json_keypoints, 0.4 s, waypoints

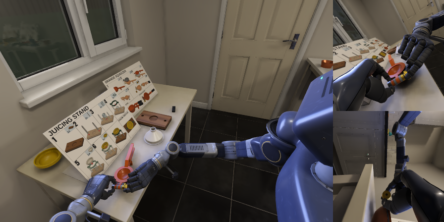R 523 85 43, 64 62 -46, -46 78 42, 9, tips 14 29 124, 15 63 125, 7 44 64, -10 41 58, -21 41 52. L 572 118 46, 12 -50 -86, -43 75 -50, 4, tips 15 -33 123, 16 -59 125, 7 -45 63, -10 -43 56, -22 -42 51. Base. Camera 162 287 671, 49 -66 -57, -81 -58 -3
{"right": {"points": [446.8, 10.5, 98.2, 529.6, 73.5, 36.8, 516.4, 96.2, 49.0], "thumb": [14.3, 29.3, 124.1], "index": [15.2, 62.9, 125.2], "middle": [6.9, 43.6, 64.1], "ring": [-10.1, 40.5, 57.6], "little": [-21.3, 40.5, 52.0]}, "left": {"points": [557.8, 177.7, 148.8, 567.1, 126.9, 39.8, 577.7, 108.6, 51.9], "thumb": [15.2, -32.8, 123.3], "index": [15.7, -59.0, 125.2], "middle": [6.6, -45.3, 62.7], "ring": [-9.9, -42.7, 55.8], "little": [-21.9, -41.8, 50.5]}, "base": [0.0, 0.0, 0.000]}

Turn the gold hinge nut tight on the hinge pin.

{"right": {"points": [459.1, -10.0, 78.4, 527.8, 78.6, 34.5, 521.7, 89.0, 50.5], "thumb": [16.9, 47.0, 118.6], "index": [18.0, 45.2, 118.9], "middle": [6.9, 44.5, 62.5], "ring": [-9.9, 41.7, 56.4], "little": [-21.0, 40.9, 51.5]}, "left": {"points": [557.8, 178.1, 148.5, 568.1, 125.6, 40.6, 576.8, 110.6, 50.6], "thumb": [18.6, -60.8, 111.3], "index": [21.7, -30.4, 111.1], "middle": [6.6, -45.3, 62.6], "ring": [-10.0, -42.9, 55.8], "little": [-21.5, -41.8, 50.4]}}
